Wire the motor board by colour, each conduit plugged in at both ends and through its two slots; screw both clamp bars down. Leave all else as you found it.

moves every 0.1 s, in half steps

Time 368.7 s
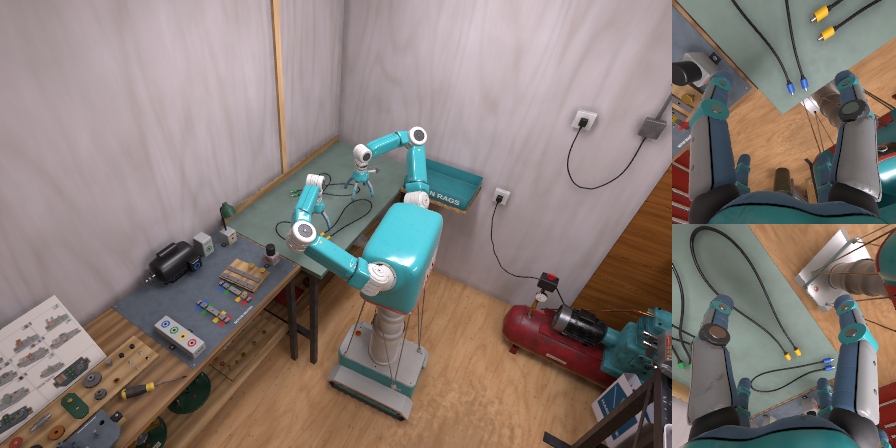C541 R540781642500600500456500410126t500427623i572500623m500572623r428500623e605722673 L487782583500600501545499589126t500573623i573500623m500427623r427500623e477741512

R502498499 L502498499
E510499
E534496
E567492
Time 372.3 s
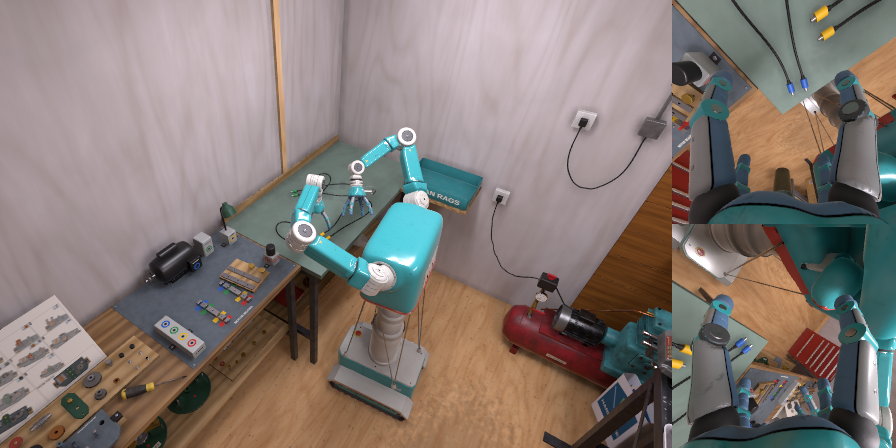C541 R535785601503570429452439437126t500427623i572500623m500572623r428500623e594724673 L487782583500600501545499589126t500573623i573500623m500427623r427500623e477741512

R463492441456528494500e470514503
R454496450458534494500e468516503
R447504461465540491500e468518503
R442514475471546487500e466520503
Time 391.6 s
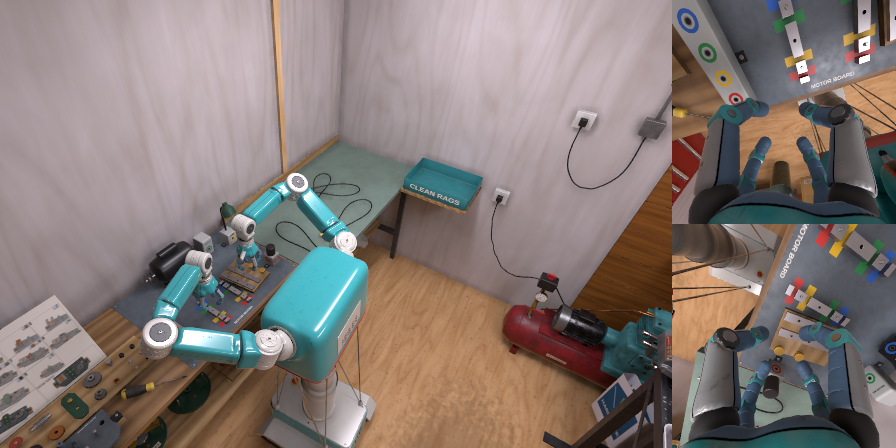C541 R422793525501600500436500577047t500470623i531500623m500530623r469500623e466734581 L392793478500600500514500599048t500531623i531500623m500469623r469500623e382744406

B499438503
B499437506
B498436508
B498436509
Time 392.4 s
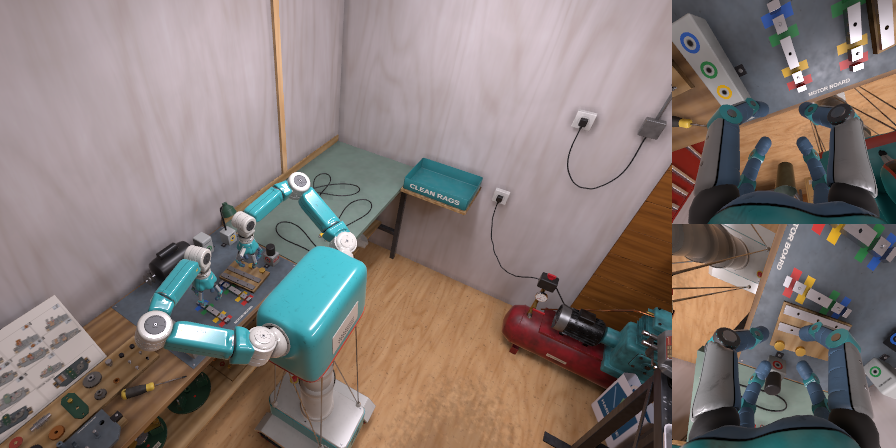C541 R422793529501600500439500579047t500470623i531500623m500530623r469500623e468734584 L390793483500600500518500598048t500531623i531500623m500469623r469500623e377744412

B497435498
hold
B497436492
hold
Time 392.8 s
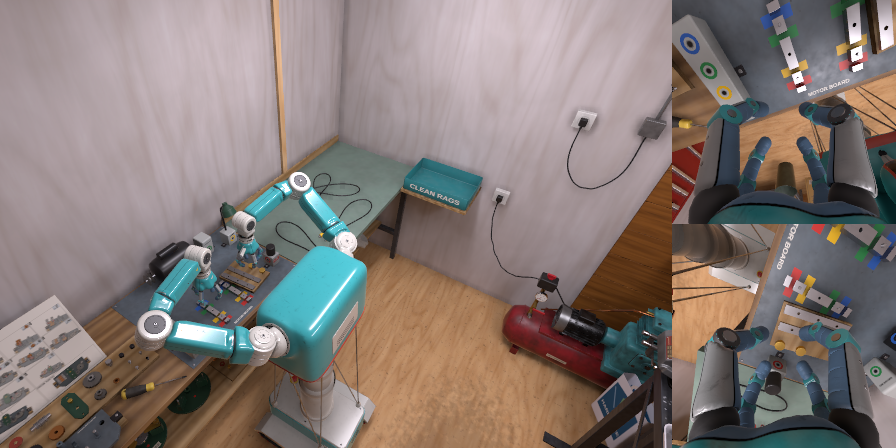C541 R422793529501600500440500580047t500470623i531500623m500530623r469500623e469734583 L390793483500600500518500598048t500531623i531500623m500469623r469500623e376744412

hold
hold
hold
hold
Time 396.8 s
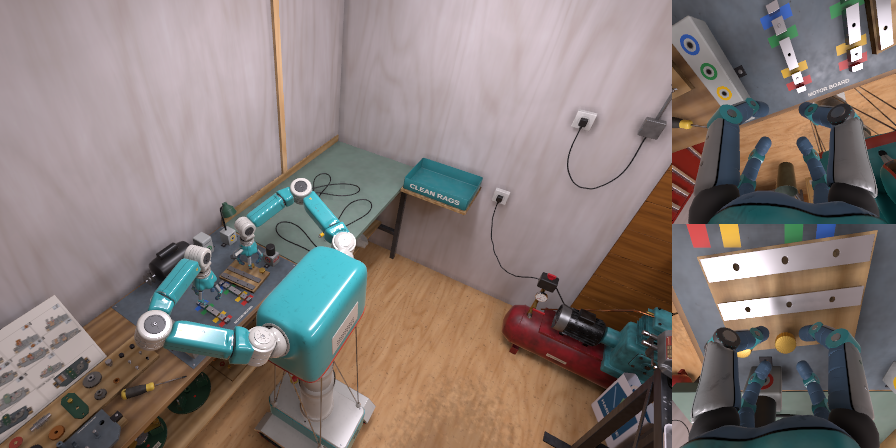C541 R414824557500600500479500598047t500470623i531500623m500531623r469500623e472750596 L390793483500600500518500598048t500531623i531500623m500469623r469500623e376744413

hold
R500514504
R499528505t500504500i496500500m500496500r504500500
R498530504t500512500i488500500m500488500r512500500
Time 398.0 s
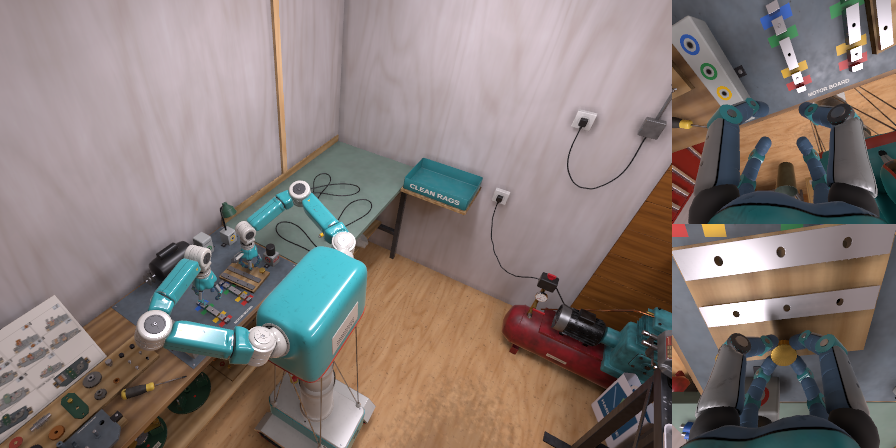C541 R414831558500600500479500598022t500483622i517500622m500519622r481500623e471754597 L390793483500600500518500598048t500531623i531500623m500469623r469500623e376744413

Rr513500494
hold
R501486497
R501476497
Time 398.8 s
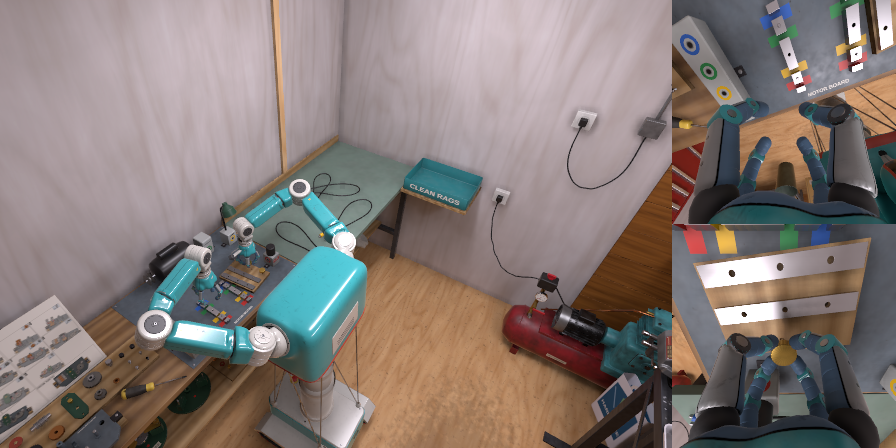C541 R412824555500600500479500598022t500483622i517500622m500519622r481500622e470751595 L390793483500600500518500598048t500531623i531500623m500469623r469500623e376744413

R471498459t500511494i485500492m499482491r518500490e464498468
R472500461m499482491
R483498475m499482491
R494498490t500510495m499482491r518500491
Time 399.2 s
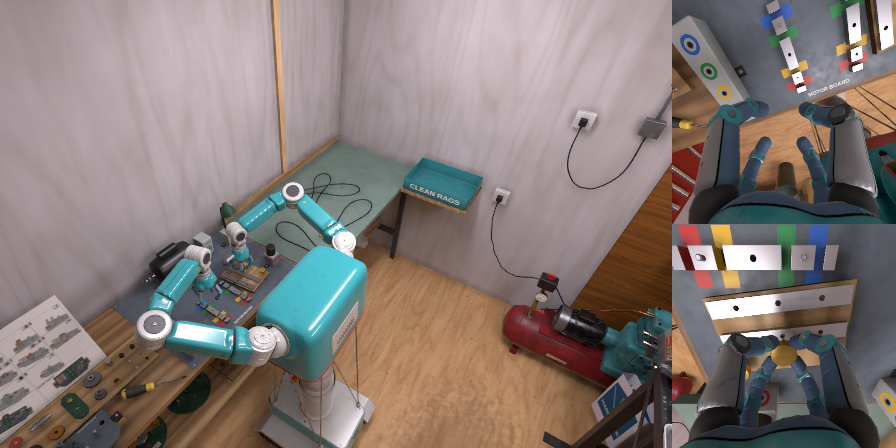C541 R407824549500600500479500598022t500483622i517500621m500519622r481500622e464752589 L390793483500600500518500598048t500531623i531500623m500469623r469500623e376744413

hold
hold
hold
R502498499
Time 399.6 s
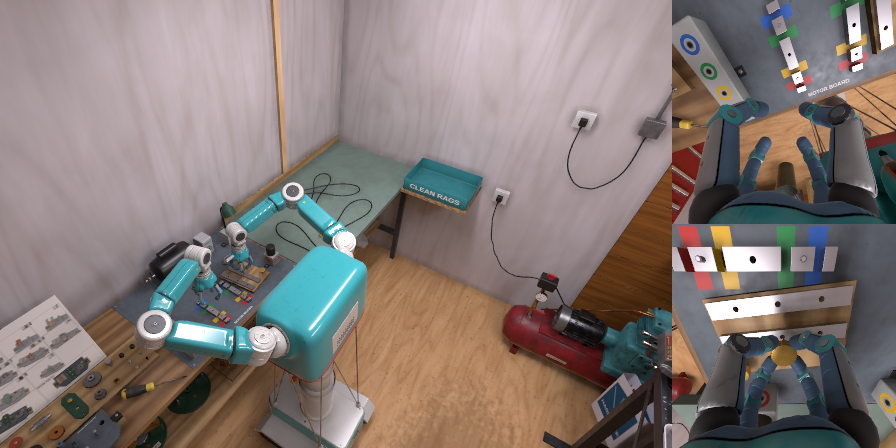C541 R406825549500600500479500598022t500483622i517500621m500519622r481500622e463752589 L390793483500600500518500598048t500531623i531500623m500469623r469500623e376744413

R504502500499500505500
R504506500
R503506501499500505500
R502506499m499482491
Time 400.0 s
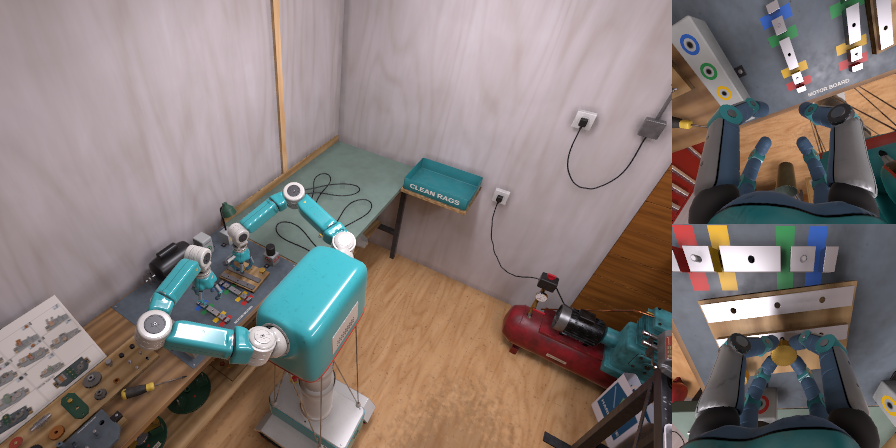C541 R407826549496600499479500598022t500483622i517500621m500519622r481500622e464752590 L390793483500600500518500598048t500531623i531500623m500469623r469500623e376744413

R502506499499500503500m499482491
R502506499m499482491
R503506501m499482491
R502506499m498482491
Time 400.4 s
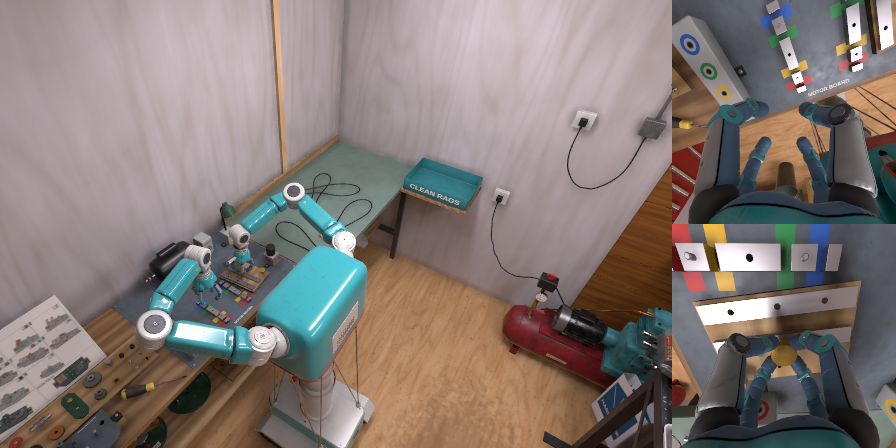C541 R407828549495600499479500598022t500483622i517500621m500519622r481500622e465753591 L390793483500600500518500598048t500531623i531500623m500469623r469500623e376744413

R502506499m498482491
R502504499m498482491
R502496499i486501493m498482491
Rm498482491
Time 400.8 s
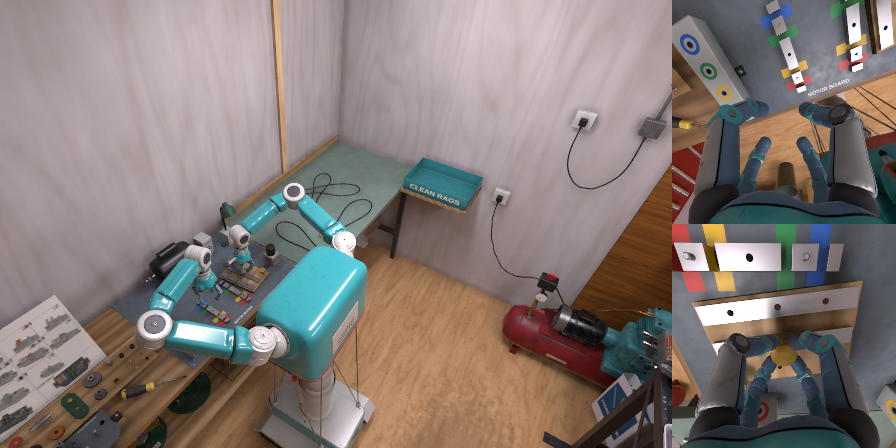C541 R407829549495600499479500598022t500483622i517500621m500519622r481500622e465754591 L390793483500600500518500598048t500531623i531500623m500469623r469500623e376744413

Rm498482491
Ri486501493m498482491r518501491
Ri486501493m498482491r518501491
Ri486501493m498482490
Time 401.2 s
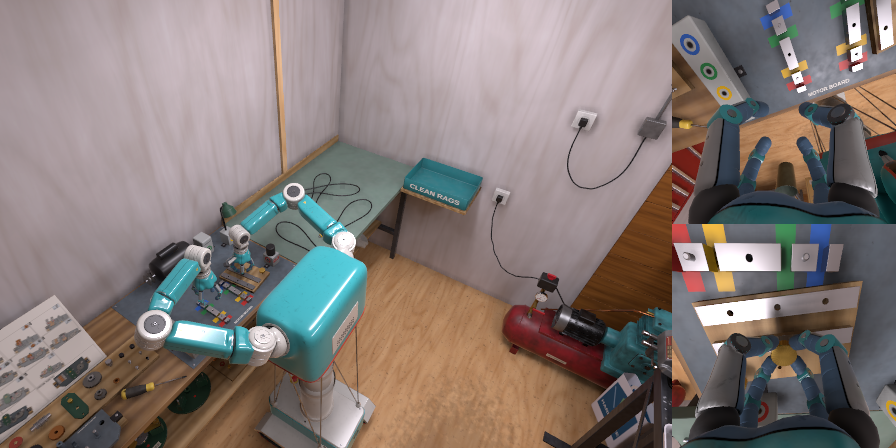C541 R407829549495600499479500598022t500483622i517500621m500519622r481500622e464754591 L390793483500600500518500598048t500531623i531500623m500469623r469500623e376744413

R503496501i486501493m498482490
R505496504i486501493m498482490
R505496509i486501493m498482491
R507496512i486501493m498482491r518501490
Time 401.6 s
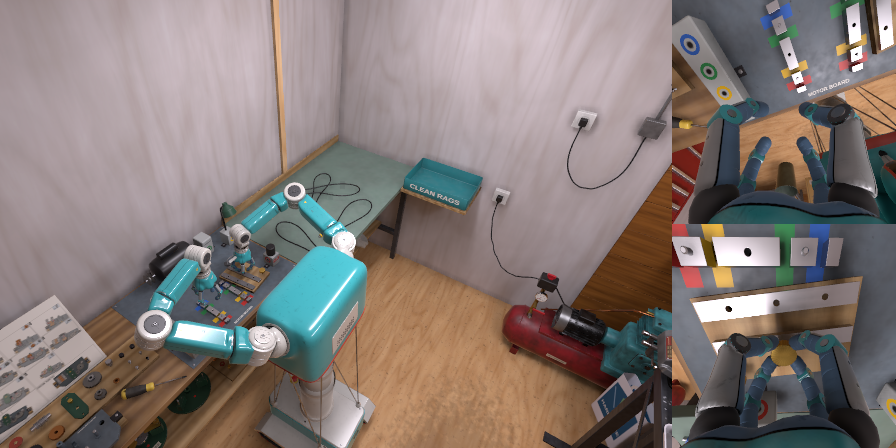C541 R407829550495600499479500598022t500483622i517500621m500518622r481500622e465754592 L390793483500600500518500598048t500531623i531500623m500469623r469500623e376744413

R507498508t500505498i493500497m499491496r510500496
R504498502t500499500i499500500m500499500r501500500
Rt500499500i501500500m500501500r499500500
R502498499t500497500i503500500m500503500r497500500
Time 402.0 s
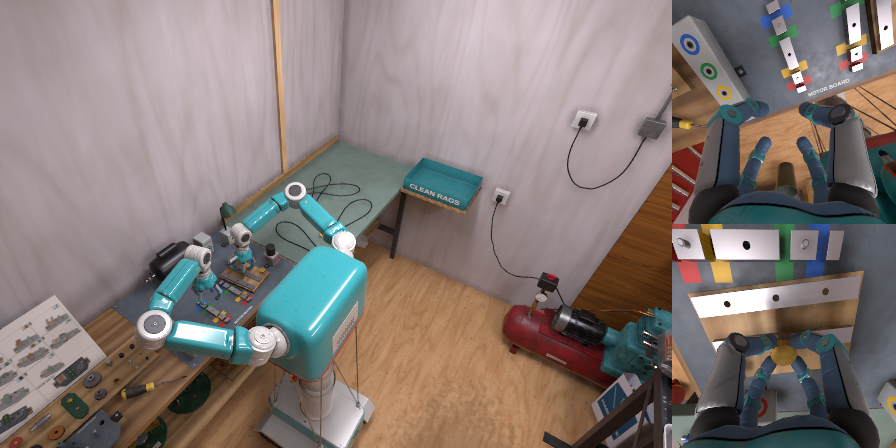C541 R408829551495600499479500598025t500481622i518500622m500520623r480500623e466754593 L390793483500600500518500598048t500531623i531500623m500469623r469500623e376744413

Rt500497500i504500500m500504500r497500500
Rt500491500i509500500m500508500r492500500
Rt500491500i510500501m500509500r492500500
Rt500492500r493500500
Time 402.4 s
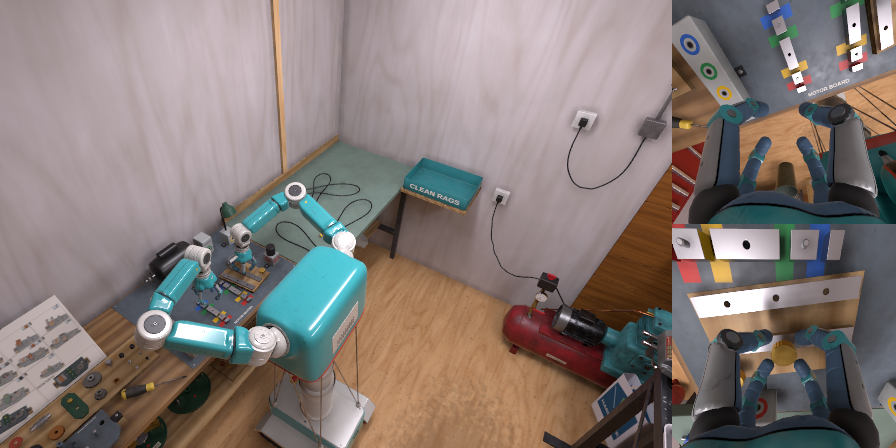C541 R408829551495600499479500598041t500473622i526500622m500527622r473500623e466754593 L390793483500600500518500598048t500531623i531500623m500469623r469500623e376744413

Rt500495501i506500501m500504501
Rm500502501
hold
hold
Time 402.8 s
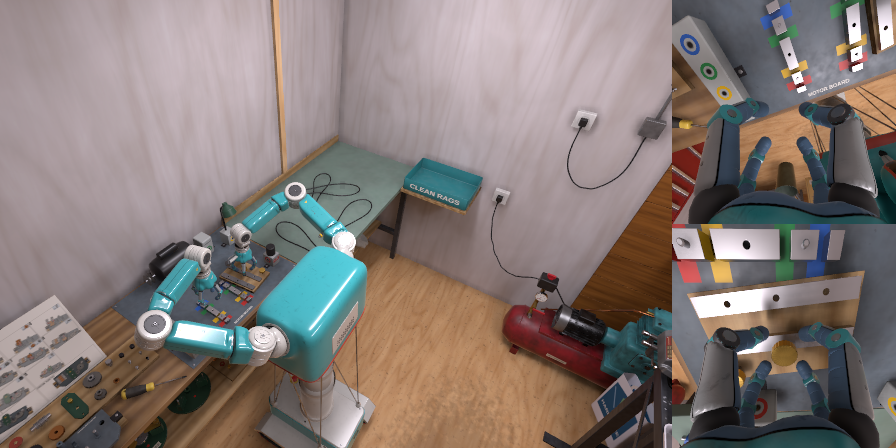C541 R408829551495600499479500598047t500469623i530500623m500530623r470500623e466754593 L390793483500600500518500598048t500531623i531500623m500469623r469500623e376744413

Rr499500500
hold
hold
R504476502 L513512541500490500500t500501500i501500500m500499500r499500500
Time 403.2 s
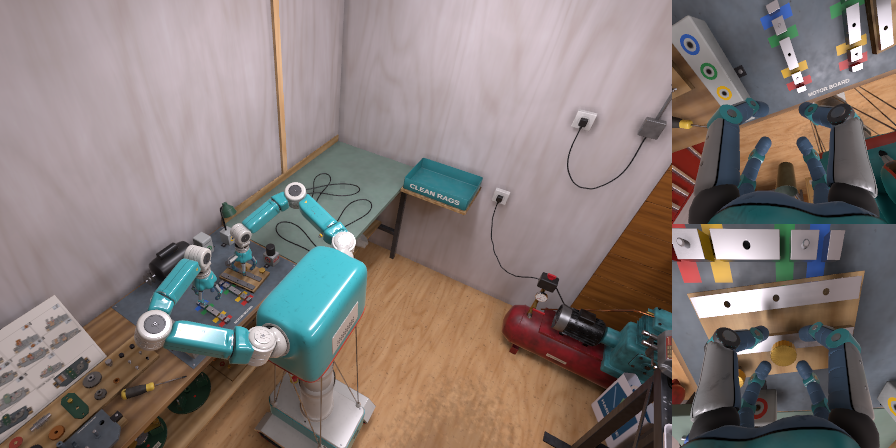C541 R408829551495600499479500598048t500469623i530500623m500530623r469500623e466754593 L390793483500600500518500598048t500531623i531500623m500469623r469500623e376744413

R509454507 L524526583500482500500
R525446522 L528532602500480500500
R540444537 L529532599501478502500
R551436539 L528532598501478502500
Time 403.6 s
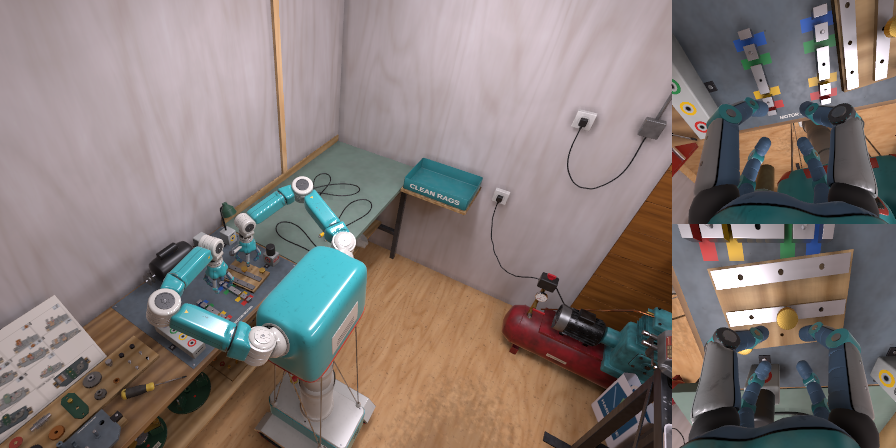C541 R413818556495600499479500598048t500469623i530500623m500530623r469500623e473748597 L395800503500600499503501600050t500531623i531500623m500468623r469500623e376746434

R559428537 L529530599501478502500
R570438528e574464526 L528532598503478501500
R581454519 L527532596502480499500
R596472513 L527532596500480500500
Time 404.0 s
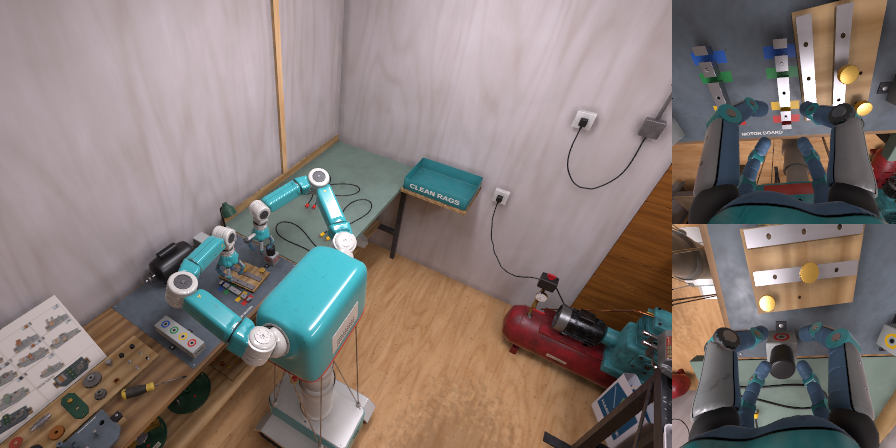C541 R427806562495600499479500598048t500469623i530500623m500530623r469500623e490741603 L401807525500600500487500599050t500532623i532500623m500468623r468500623e382751456

R603488509 L528532598501478502500
R606494507 L526532591501480502500
R601494505 L523534577503484501500
R562496503 L517538555503488501500
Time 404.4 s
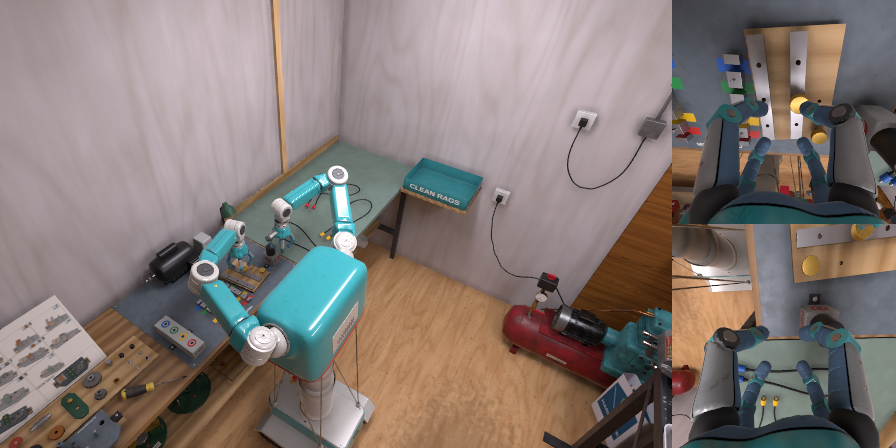C541 R452804564495600499479500598048t500469623i530500623m500530623r469500623e510741608 L407816547500600500471500596050t500532623i532500623m500468623r468500623e394757474

R521498499 L512544535500492500500
L503546517500496500500
L500544504
L502526499
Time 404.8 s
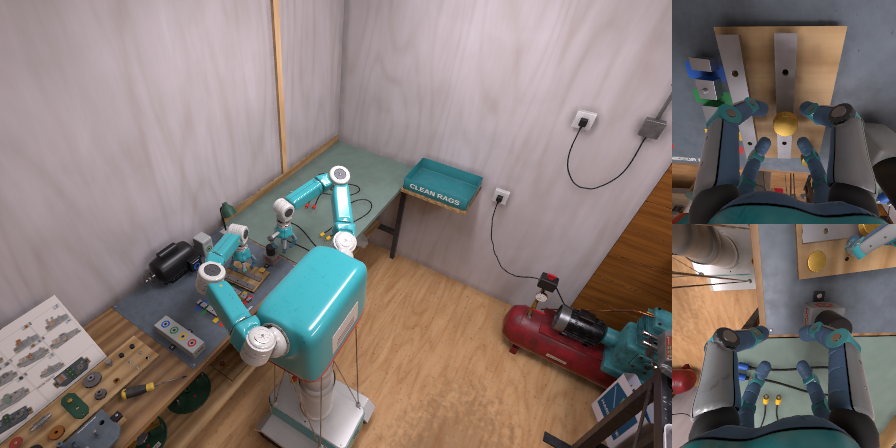C541 R452804564495600499479500598048t500469623i530500623m500530623r469500623e512741608 L407825551500600500469500595050t500532623i532500623m500468623r468500623e398764479

L503508498
L502500499
hold
hold
hold
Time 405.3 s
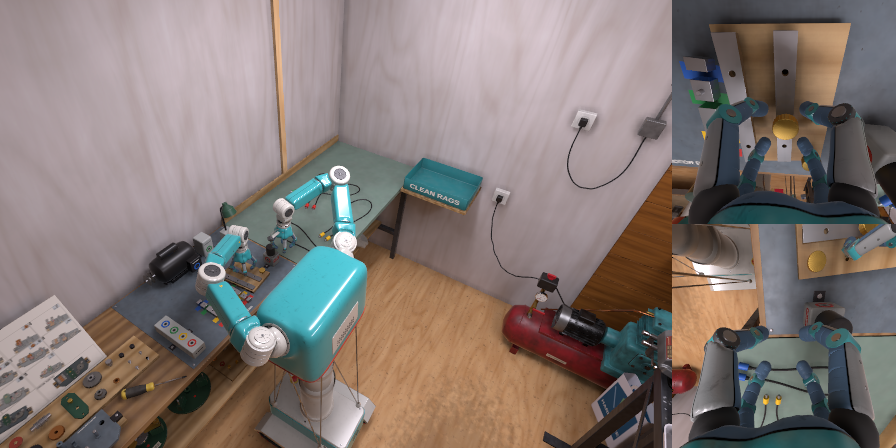C541 R452804564495600499479500598048t500469623i530500623m500530623r469500623e512741608 L408827550500600500469500595050t500532623i532500623m500468623r468500623e398765479

L500504500t500497499i496500499m500504499r504500499
L500512500t500493498i491500498m500509498r509500498
L500514500t500497499i497500499m500503499r503500499
L500512500501502502500t500501501i501500501m500499501r499500501
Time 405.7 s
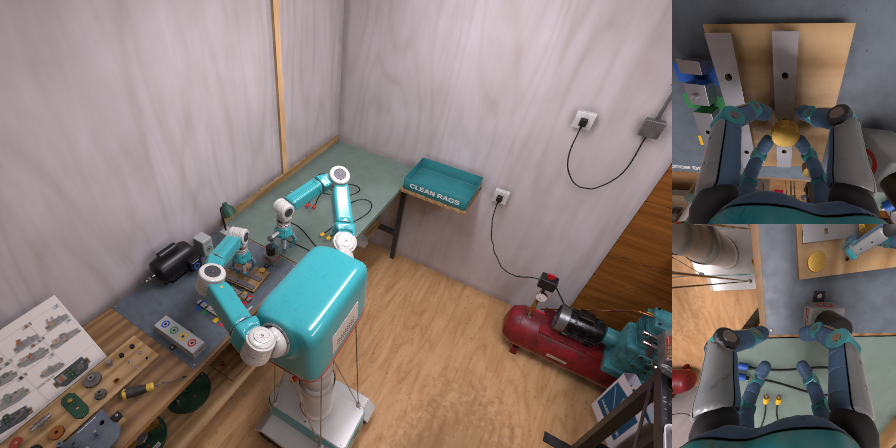C541 R452804564495600499479500598048t500469623i530500623m500530623r469500623e512741608 L407830551500600500469500595040t500527622i526500622m500474622r474500622e398766480

L500508500i504500501m500496501r496500501
hold
Lt500501500
L502498499
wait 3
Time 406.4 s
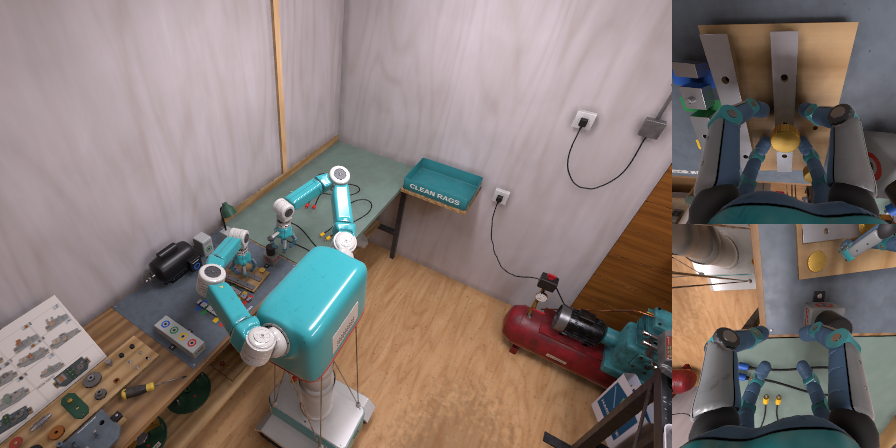C541 R452804564495600499479500598048t500469623i530500623m500530623r469500623e512741608 L407831551499600500470500595047t500530623i530500623m500470623r470500623e398767480

L502500499
L502504499
L502506499
L502506499
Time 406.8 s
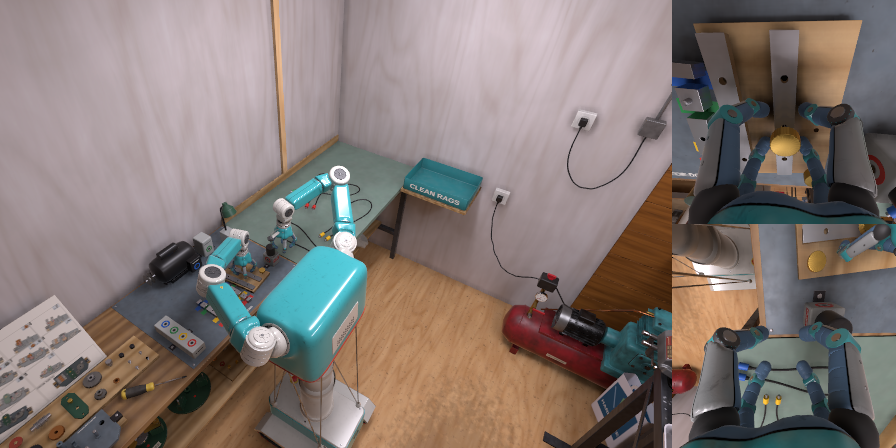C541 R452804564495600499479500598048t500469623i530500623m500530623r469500623e512741608 L407832551499600500470500595047t500530623i530500623m500470623r470500623e398768480

L502506499
L502508499
L500510500
L500498500
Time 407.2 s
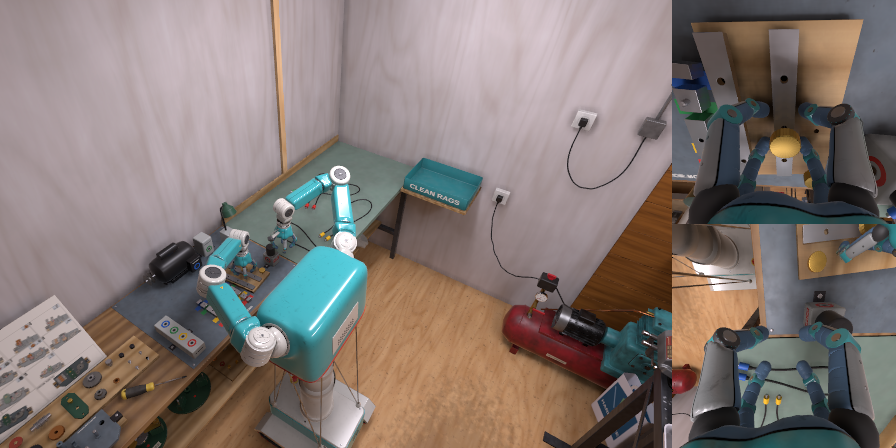C541 R453804564495600499479500598048t500469623i530500623m500530623r469500623e512741608 L407833551499600501470499595047t500530623i530500623m500470623r470500623e398768480

Lm500500501
Lr499500501
hold
L502498499
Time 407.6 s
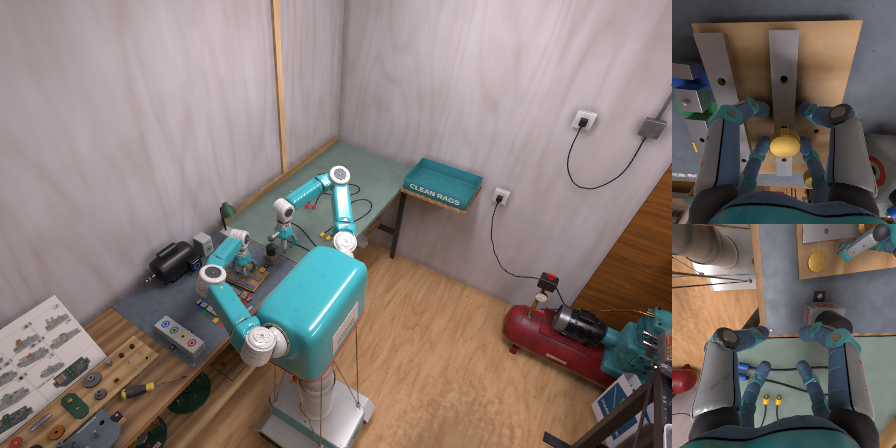C541 R453804564495600499479500598048t500469623i530500623m500530623r469500623e512741608 L407833551499600500470500595047t500530623i530500623m500470623r470500623e398768480

hold
Lt500495500i493500500m500505500r505500500
Li491500500
Lt500495500i496500500m500506500r505500500
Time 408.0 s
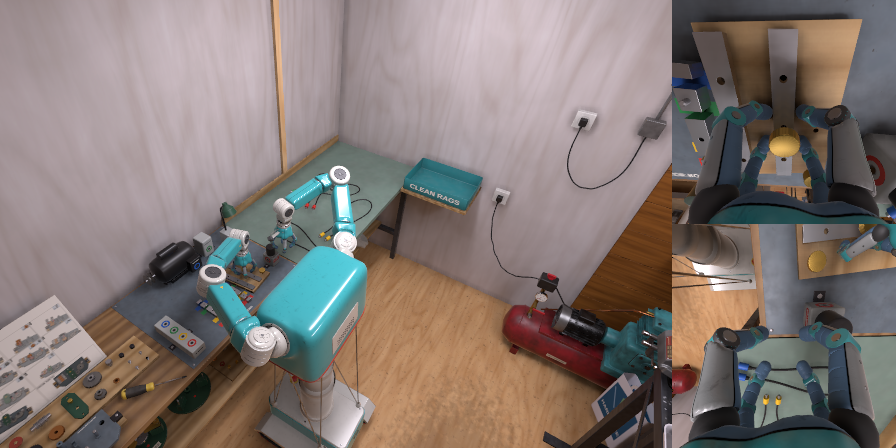C541 R453804564495600499479500598048t500469623i530500623m500530623r469500623e512741608 L407833551499600500470500595039t500526623i525500623m500473623r472500623e398768480

Lt500495500i495500500m500506500r501500500
Lt500495500m500505500
Lt500495498i491500497m500508497r510500497
Lt500494497i490500496m500509496r513500496
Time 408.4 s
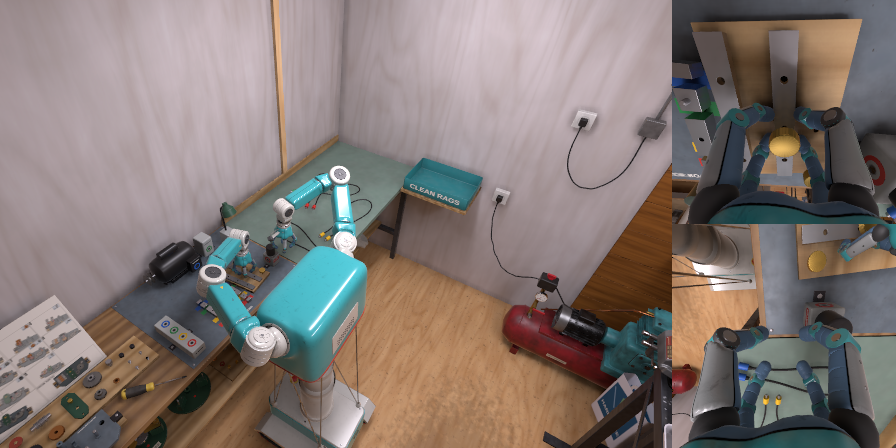C541 R452804564495600499479500598048t500469623i530500623m500530623r469500623e512741608 L407833551499600500470500595031t500523623i522500623m500478623r475500623e398768480

Lt500491496i487500495m500512495r515500495
Lt500491496i487500495m500512495
Lt500490496i485500494m500513495r512500496
Lt500489496i484500493m500514494r513500495
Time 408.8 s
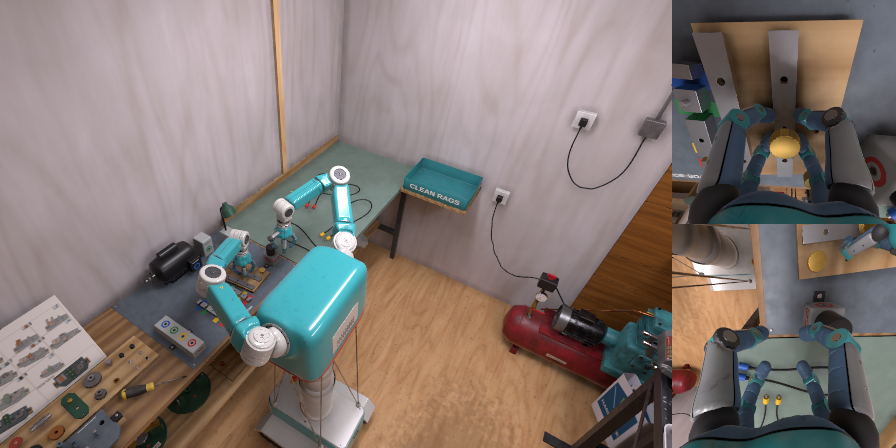C541 R452804564495600499479500598048t500469623i530500623m500530623r469500623e512741608 L407833551499600500470500595029t500522622i521500622m500479622r477500622e398768480

Li483500493m500515494r515500495
hold
L501492497t500488495m500515493r515500493
L500482496
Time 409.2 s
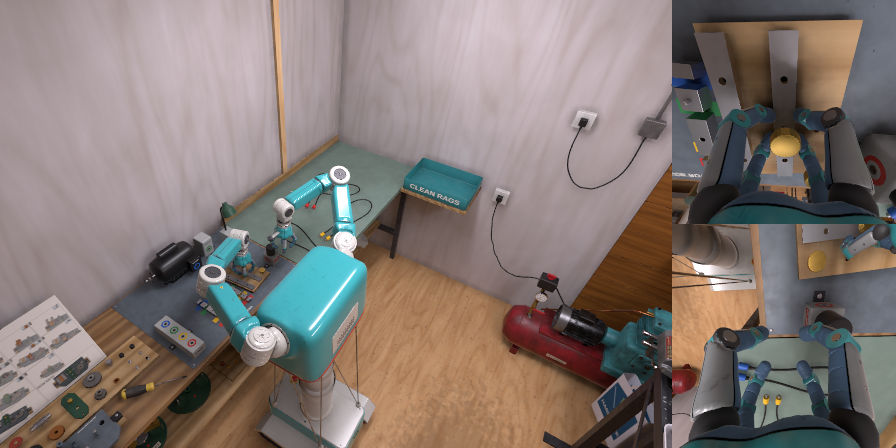C541 R452804564495600499479500598048t500469623i530500623m500530623r469500623e512741608 L407832551499600500470500595029t500522623i521500623m500480622r478500623e398768480

R488502491 L496470493
R459512473501500497500 L492462486
R434522460501500495500 L484458481502502499500i482501491m501516492r516501493
R428526457501500495500 L475454478500510500500t500486493i479501489m501518491r518501492
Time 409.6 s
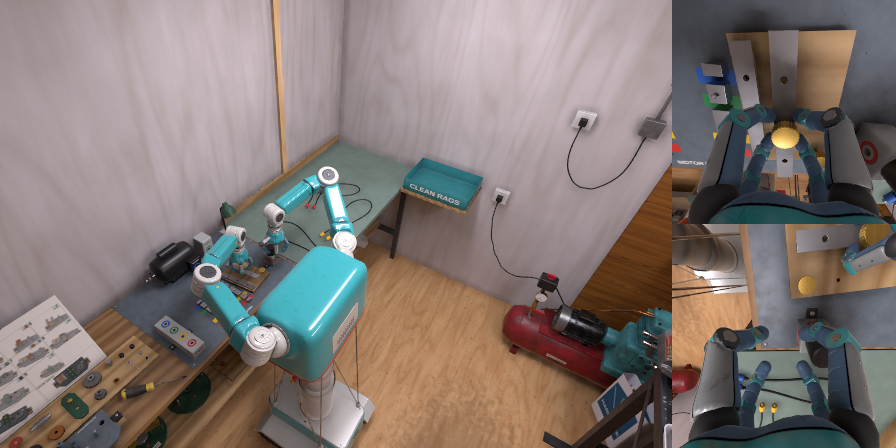C541 R442808558498600500479500598048t500469623i530500623m500530623r469500623e500741606 L404824548499600501471499596029t500522623i521500623m500480622r478500622e395763477

R438528462502500496500 L465460477500524500500t500484492i477501487m501520489r520501490
R451530469 L449476477500542500500i476501487m501521489r521501489
R460534475500500500500 L435494473499554498500t500484492i476501487m501521489r521501489
R470540481 L429500475499558498500i476501487m501521489r521501489
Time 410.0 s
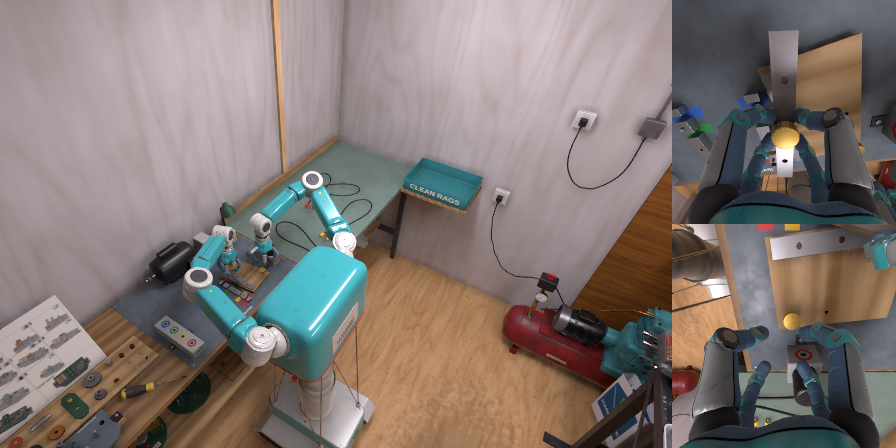C541 R431816552500600500479500598048t500469623i530500623m500530623r469500623e483744601 L392821542500600501504499600028t500521622i520500622m500480622r478500622e389762471

R478544487500500500500e465518488 L430500476500558500500
R484544489 L431498474500560500500i476501487m501521489r521501489
R489534490 L430500472500560500500i476501487m501521489r521501489
R495516496 L429502475500560500500i476501487m501521489r521501489
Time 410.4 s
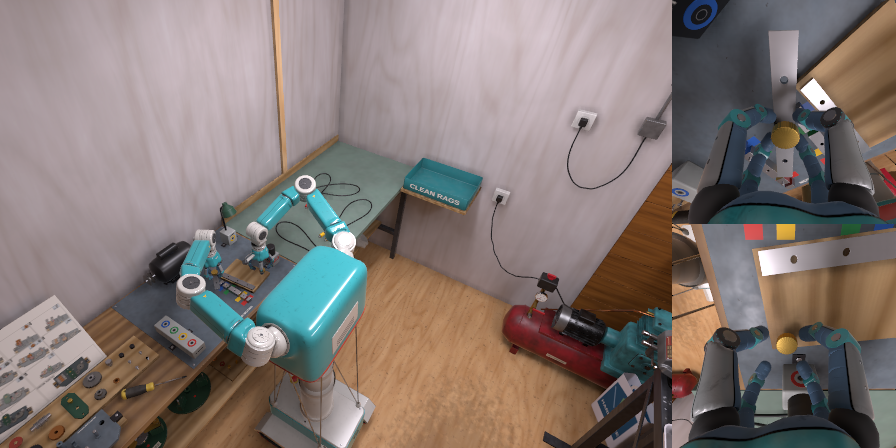C541 R428824550500600500479500598048t500469623i530500623m500530623r469500623e476749599 L378821537500600500542499591028t500521622i520500622m500480622r478500622e384765465

L430500476500560500500i476501487m502521489r521501489
L432498475500560500500i476501487m502521489r521501489
L431500474500560500500i476501487m502521489r521501489
L428500473500560500500i476501487m502521489r521501489
